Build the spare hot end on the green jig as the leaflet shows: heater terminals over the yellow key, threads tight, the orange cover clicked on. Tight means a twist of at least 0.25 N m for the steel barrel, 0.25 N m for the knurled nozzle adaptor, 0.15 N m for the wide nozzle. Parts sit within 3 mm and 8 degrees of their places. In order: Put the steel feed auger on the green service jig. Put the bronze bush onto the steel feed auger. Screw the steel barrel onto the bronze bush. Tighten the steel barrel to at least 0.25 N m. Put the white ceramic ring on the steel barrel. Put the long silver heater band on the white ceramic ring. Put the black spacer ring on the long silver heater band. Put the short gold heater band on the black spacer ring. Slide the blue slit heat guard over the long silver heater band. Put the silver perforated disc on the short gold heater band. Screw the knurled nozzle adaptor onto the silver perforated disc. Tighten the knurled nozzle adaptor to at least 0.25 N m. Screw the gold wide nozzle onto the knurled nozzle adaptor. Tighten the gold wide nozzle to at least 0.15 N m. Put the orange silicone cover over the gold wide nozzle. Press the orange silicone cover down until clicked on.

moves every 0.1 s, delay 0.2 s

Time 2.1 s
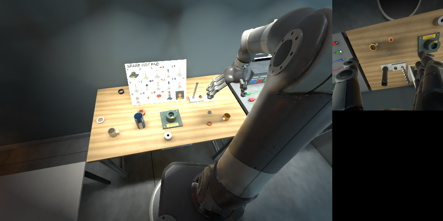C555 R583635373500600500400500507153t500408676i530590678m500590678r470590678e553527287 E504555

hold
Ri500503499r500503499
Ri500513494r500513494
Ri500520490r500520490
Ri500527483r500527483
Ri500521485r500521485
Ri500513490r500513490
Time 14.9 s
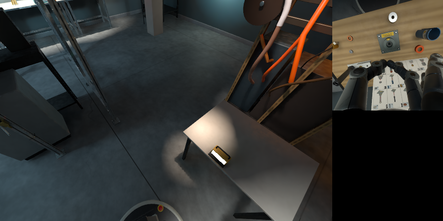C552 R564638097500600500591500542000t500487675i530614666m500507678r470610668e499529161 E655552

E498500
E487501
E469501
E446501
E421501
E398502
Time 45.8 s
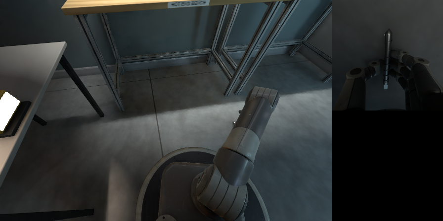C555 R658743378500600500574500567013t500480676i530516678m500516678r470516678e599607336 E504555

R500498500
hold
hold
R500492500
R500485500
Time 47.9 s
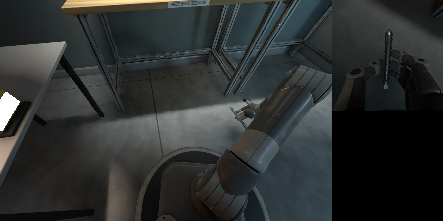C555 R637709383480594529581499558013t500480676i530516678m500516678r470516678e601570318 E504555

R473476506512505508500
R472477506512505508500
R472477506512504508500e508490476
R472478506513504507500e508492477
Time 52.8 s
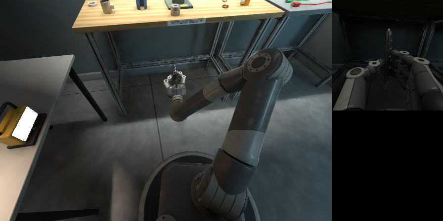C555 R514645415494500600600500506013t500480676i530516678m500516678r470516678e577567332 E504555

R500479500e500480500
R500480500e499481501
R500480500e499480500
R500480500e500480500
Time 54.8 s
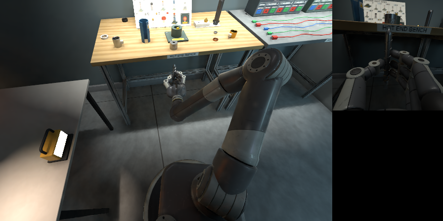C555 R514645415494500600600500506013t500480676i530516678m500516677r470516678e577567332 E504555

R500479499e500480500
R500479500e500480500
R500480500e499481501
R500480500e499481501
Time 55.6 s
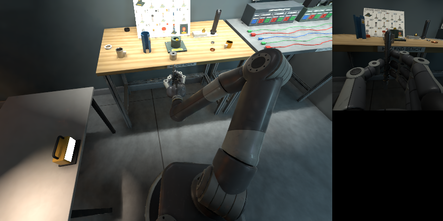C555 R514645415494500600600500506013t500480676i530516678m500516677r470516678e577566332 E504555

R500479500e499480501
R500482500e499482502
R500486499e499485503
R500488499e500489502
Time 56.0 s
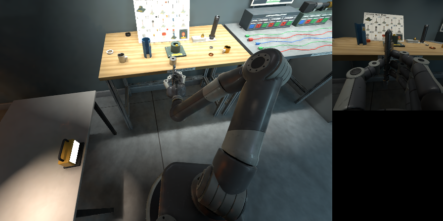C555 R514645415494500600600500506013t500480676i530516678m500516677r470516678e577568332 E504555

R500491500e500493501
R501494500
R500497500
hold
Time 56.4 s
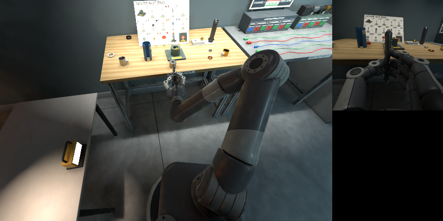C555 R514647415494500600600500506013t500480676i530516678m500516677r470516678e577568333 E504555

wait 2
R500498500
R500495500e499495500
R500490500e499490500
R500485499e500486500
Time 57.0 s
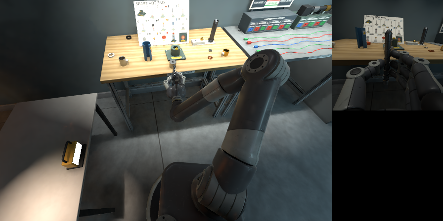C555 R514646415494500600600500506013t500480676i530516678m500516677r470516678e577568333 E504555

R500480499e500481499
R500476500e500477498
R500474500e500476497
R501477500e500478498
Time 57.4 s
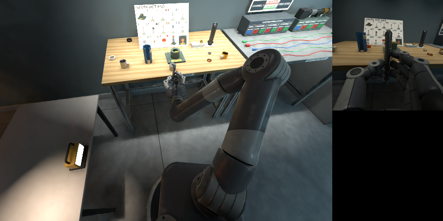C555 R514646415494500600600500506013t500480676i530516678m500516677r470516678e577568333 E504555

R500480500e500480500
R500480500e500481500
R500480500e500481501
R500478499e500479500
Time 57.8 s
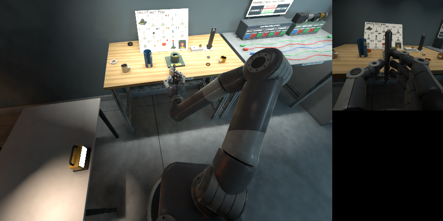C555 R514645415494500600600500506013t500480676i530516678m500516677r470516678e577567332 E504555

R500477500e500478500
R500478500e500479500
R501479500e499479500
R500479500e499479500
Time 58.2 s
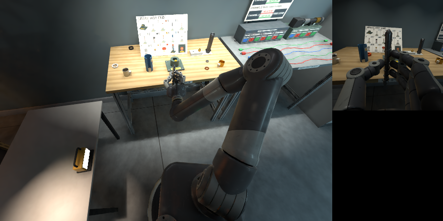C555 R514645415494500600600500506013t500480676i530516678m500516677r470516678e577566332 E504555

R500479499e500480500
R500479500e500480500
R500479500e500480500
R500479500e500480500
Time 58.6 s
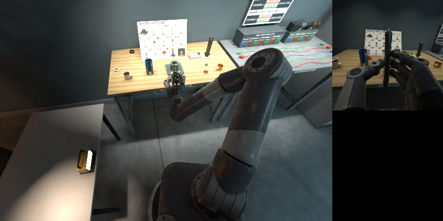C555 R514645415494500600600500506013t500480676i530516678m500516677r470516678e577566332 E504555

R500479500e500480500
R500479500e500480501
R500482499e499482503
R500488499e499487504
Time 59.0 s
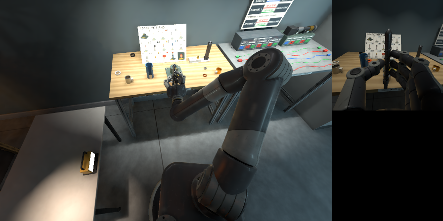C555 R514645415494500600600500506013t500480676i530516678m500516677r470516678e577567332 E504555

R500493500e499494502
hold
hold
hold
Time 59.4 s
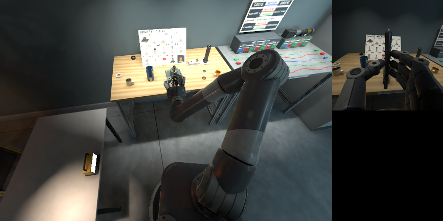C555 R514647415494500600600500506013t500480676i530516678m500516677r470516678e577568333 E504555

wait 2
B502500500
B511500500
B523500500
B534500499
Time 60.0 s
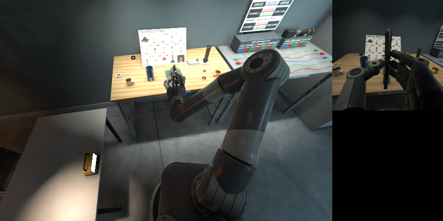C555 R514646415494500600600500506013t500480676i530516678m500516677r470516678e577568333 E504555

B544500499
B553500499
B559500499
B562500499
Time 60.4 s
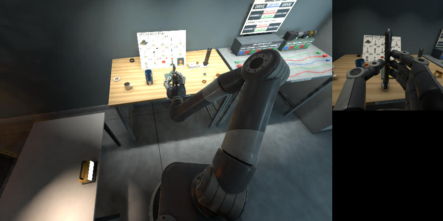C555 R514646415494500600600500506013t500480676i530516678m500516677r470516678e577568333 E504555

B561500499
B559500499
B554500499
B547500499
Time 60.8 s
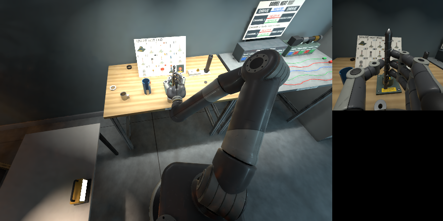C555 R514646415494500600600500506013t500480676i530516678m500516677r470516678e577568333 E504555

B537500500
B526500500
B514500500
hold
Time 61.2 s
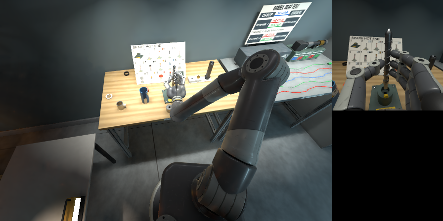C555 R514647415494500600600500506013t500480676i530516678m500516677r470516678e577568332 E504555

hold
hold
hold
hold
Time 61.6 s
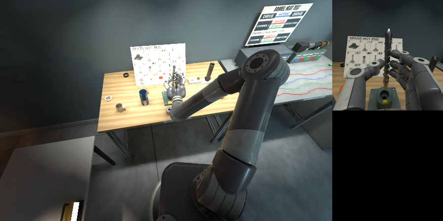C555 R514646415494500600600500506013t500480676i530516678m500516677r470516678e577568333 E504555

hold
R500506502500499500500
R500513504500497500500
R500517505500496500500
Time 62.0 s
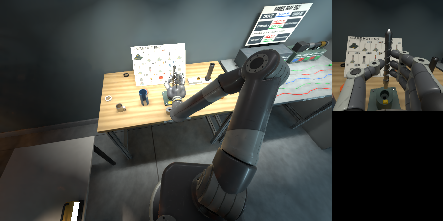C555 R514646415494500600600500506013t500480676i530516678m500516677r470516678e577568333 E504555

R500518505500496500500
R500518505500497500500
R500518505500497500500e505517507
R500518503500497500500e505518507
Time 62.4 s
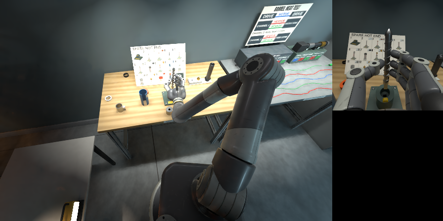C555 R514654417489500599599500511013t500480676i530516678m500516677r470516678e578573336 E504555

R500518501e503516507
R500516500
R500513500
R500506500
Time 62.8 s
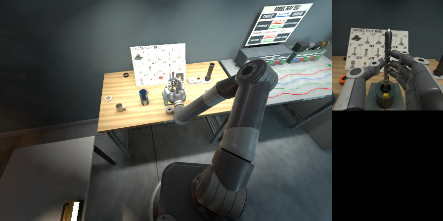C555 R514662419485500599599500515013t500480676i530516678m500516677r470516678e580581339 E504555

R500502499
hold
hold
hold
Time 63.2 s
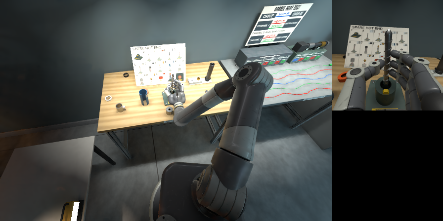C555 R514666419485500599599500515013t500480676i530516678m500516677r470516678e579584341 E504555

R500501501
R500503501
R500504501
R500503500
R500503500
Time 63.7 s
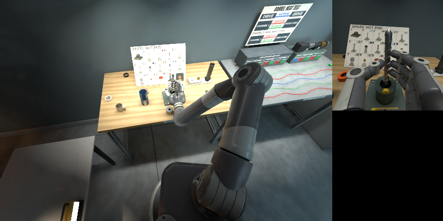C555 R514667419485500599599500515013t500480676i530516678m500516677r470516678e579585341 E504555

R500504500
R500505500
R500505500
R500504500
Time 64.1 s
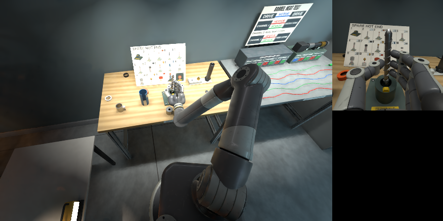C555 R514669419485500599599500515013t500480676i530516678m500516677r470516678e579586342 E504555

R500504500
R500504500
R500504500
R500504500
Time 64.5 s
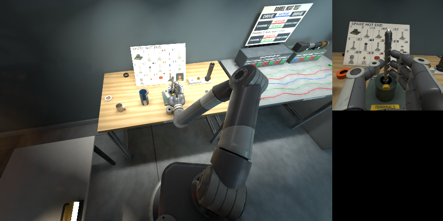C555 R514671419485500599599500515013t500480676i530516678m500516677r470516678e578588343 E504555

R500504500
hold
Ri500489495m500487494
hold
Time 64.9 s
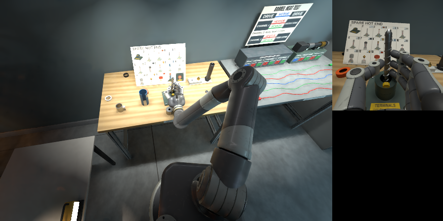C555 R514673419485500599599500515013t500480676i530516678m500516677r470515678e578590344 E504555

hold
R500500501t500510497i500494498m500494498r500495499
Rt500501500i500500501m500500501r500500501
Rt500499500i500502500m500502500r500502500
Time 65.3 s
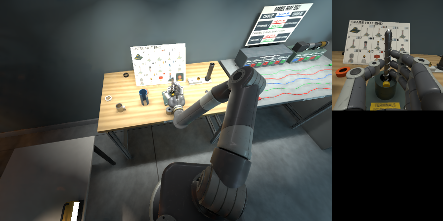C555 R514673419485500599599500515013t500480676i530516677m500515677r470515678e578590344 E504555

R500499499t500498500i500503500m500503500r500503500
R500500498t500497499i500504499m500504499r500504499
R501500495t500495499i500506500m500506500r500506500e504502499
R502500490t500496499
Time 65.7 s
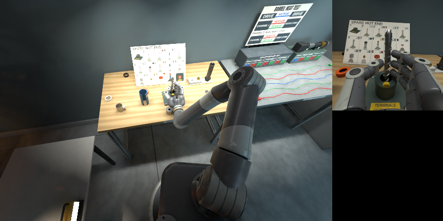C555 R514673419485500599599500515018t500477677i530518678m500518678r470518678e578590344 E504555

R502500487t500498500i500504501m500504501r500504500
R502500486e492493501
R502500485e483489503
R502500485e487492502
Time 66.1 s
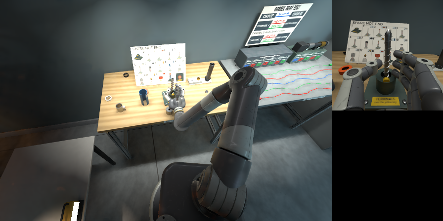C555 R514673415485500599599500515027t500473676i530524678m500524678r470524678e579590344 E504555

R502500486e495498501
R502500492
hold
hold
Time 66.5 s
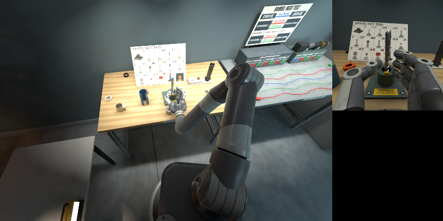C555 R515673408485500599599500515028t500473676i530524678m500524678r470524678e574587344 E504555

hold
R509497503495497499500
R518495505489495498500
R525493504486494497500
R527494502484493496500
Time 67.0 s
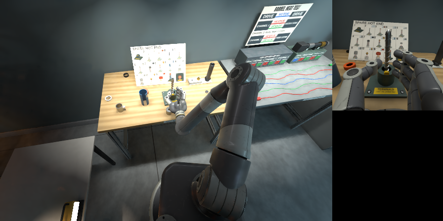C555 R515673408484501599599500516028t500473676i530524678m500524678r470524678e576584342 E504555

R529495498483493496500e517452456
R532496493482493496500e514455454
R536498488483493495500e510458454
R538499483483492494500e508464454
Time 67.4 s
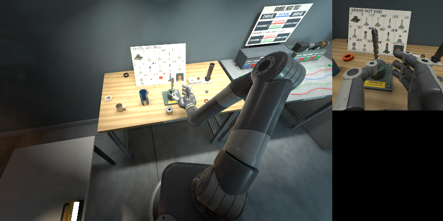C555 R528671410475526593597500526028t500473676i530524678m500524678r470524678e585564326 E504555

R539500478483492494500e509470454
R540500475484493494500e512478456
R537501475486494494500e513485460
R533501476488494494500e510489467
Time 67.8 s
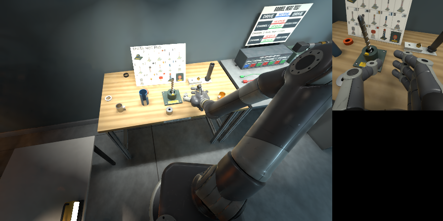C555 R542671404469547582594500535028t500473676i530524678m500524678r470524678e589549307 E504555

R529502478490495495500e513495471
R522502483493496496500e518502475
R515501488495497498500e519506479
R512501490496498498500e518506482
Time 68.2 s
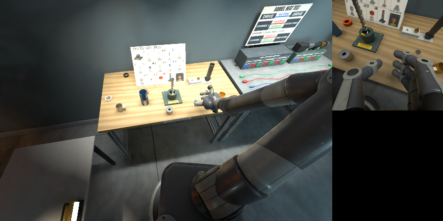C555 R560672391468567567590500543028t500473676i530524678m500524678r470524678e595544291 E504555

R512501490496498498500e510502486
R512500490496498498500e496495494
R514501488496498498500e481487502
R520502481494497497500e468481506
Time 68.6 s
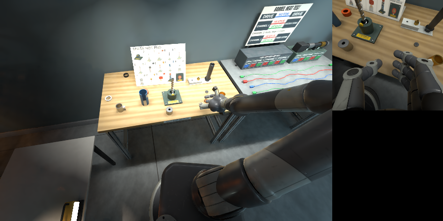C555 R566673385468572561588499547028t500473676i530524678m500524678r470524678e601545283 E504555

R526502475492496496500e466481505
R531501470491496495500
R534502466490495495500
R536502463489495494500
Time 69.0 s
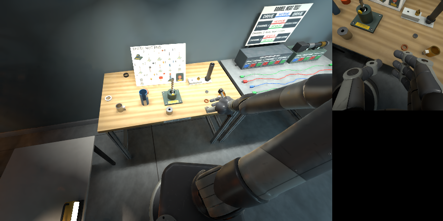C555 R576673377469579554586499550028t500473676i530524678m500524678r470524678e590538284 E504555

R537502463490495494500
R537502462490495494500
R537503462490495493500
R536502462491495493500
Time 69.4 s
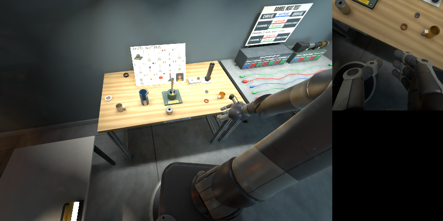C555 R592674361473588540583500556028t500473676i530524678m500524678r470524678e582534282 E504555

R535501462491496494500
R535501461491496494500
R535502461491495493500
R534502461492495493500
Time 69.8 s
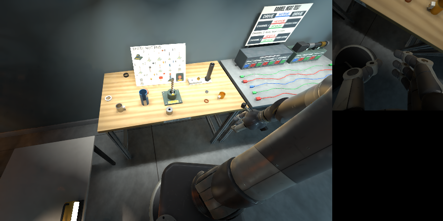C555 R608675343480594526579499562028t500473676i530524678m500524678r470524678e580532281 E504555

R533501461492496494500
R534501461492496494500
R534501461492496493500
R532501463493496493500
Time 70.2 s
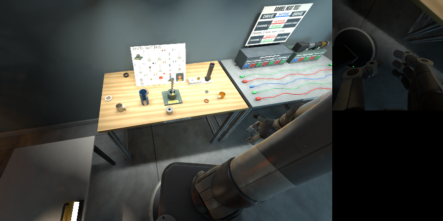C555 R622676328487598515575499566028t500473676i530524678m500524678r470524678e580532279 E504555

R528501466493496494500
R521501474495497496500
R513501485497498497500
R506500493498499498500
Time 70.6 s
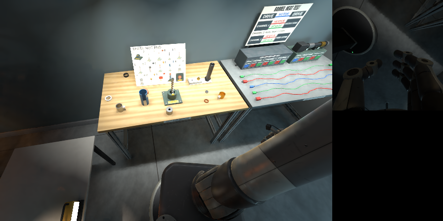C555 R639676309497600503571500571028t500473676i530524678m500524678r470524678e582532278 E504555

hold
R500500500
hold
hold
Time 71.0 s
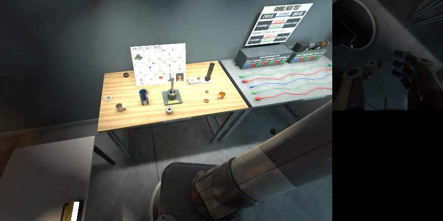C555 R643676304500600500569500572028t500473676i530524678m500524678r470524678e583533277 E504555

Rt500496501i500505501m500504501r500505502
Rt500481506i500523504m500519505r500525505
Rt500457506i500557502m500542505r500560501
Rt500444500i500578488m500554500r500586482
Rt500455496i500566480m500546495r500562481
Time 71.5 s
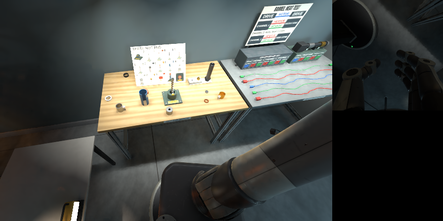C555 R642676304500600500569500572050t500463680i530539682m500536682r470541682e583533278 E504555

Rr500531484
Rt500484494i500516489m500511496r500510492
Rt500491496i500513490r500509493
Rt500495498
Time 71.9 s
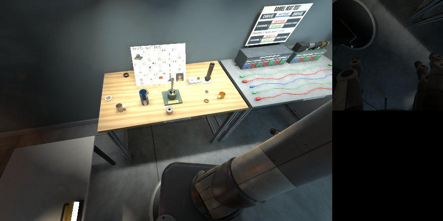C555 R642676304500600500569500572152t500414679i530614665m500589679r470611668e583533278 E504555

Rr500507494 B500500504
Ri500501499r500505496 B500500515
Rr500505496 B500500530
R499500501 B500500544
